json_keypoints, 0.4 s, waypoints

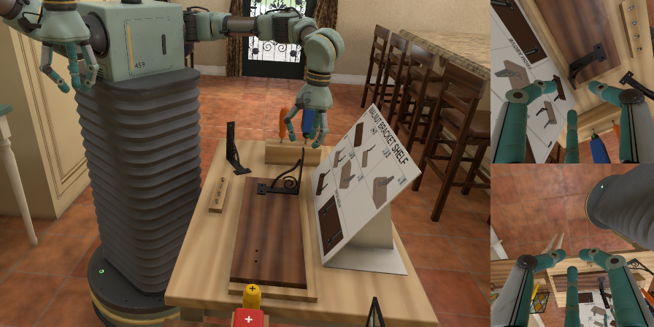R 301 -337 359, 0 0 -100, 0 100 0, 25, tips 0 -20 147, 18 10 147, -18 10 147. L 621 121 197, -2 -7 -100, -77 -63 6, 57, tips 0 37 146, 31 -18 146, -32 -19 146. Base. Camera 1072 -674 589, -57 68 -47, 75 66 4
{"right": {"points": [301.4, -337.6, 479.0, 301.1, -359.7, 358.9, 301.2, -314.6, 359.1], "thumb": [0.0, -20.3, 146.5], "index": [17.9, 10.4, 146.5], "middle": [-17.9, 10.4, 146.5]}, "left": {"points": [622.7, 129.6, 316.8, 591.0, 96.9, 199.3, 650.5, 145.6, 195.0], "thumb": [0.0, 37.0, 146.4], "index": [31.1, -17.7, 146.4], "middle": [-31.8, -18.6, 146.2]}, "base": [0.0, 0.0, 0.000]}

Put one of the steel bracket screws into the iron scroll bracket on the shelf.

{"right": {"points": [301.0, -337.0, 479.2, 300.8, -359.3, 359.2, 300.8, -314.1, 359.3], "index": [18.2, 10.6, 146.7], "middle": [-18.2, 10.6, 146.7]}, "left": {"points": [574.0, 210.2, 359.0, 562.2, 166.8, 240.9, 584.2, 242.9, 237.4], "thumb": [0.0, 37.7, 146.3], "index": [32.4, -18.5, 146.3], "middle": [-33.3, -19.5, 146.1]}, "base": [-0.1, 0.1, 0.000]}
